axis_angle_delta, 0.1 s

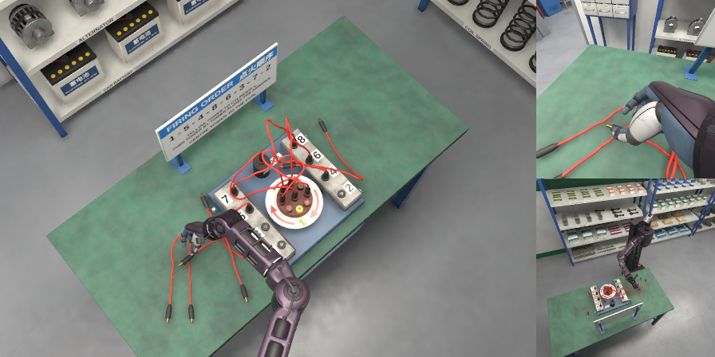R 479 -444 113, -3 62 -78, 93 -27 -26, 15, tips 13 20 104, 13 58 105, 5 37 63, -8 34 56, -18 33 50. Base. Camera 54 -199 1744, 20 -32 -93, -83 -56 1

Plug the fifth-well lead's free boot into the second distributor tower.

position: -0.2 -1.7 -3.0; rotation: 0.53 -0.85 0.03 15.1; gripper: 1.5; thumb: 0.0 -0.1 0.0; index: 0.0 0.0 0.1; middle: 0.0 0.0 0.0; ring: 0.0 0.0 0.0; little: 0.0 0.0 0.0
base: 0.0 0.0 0.0
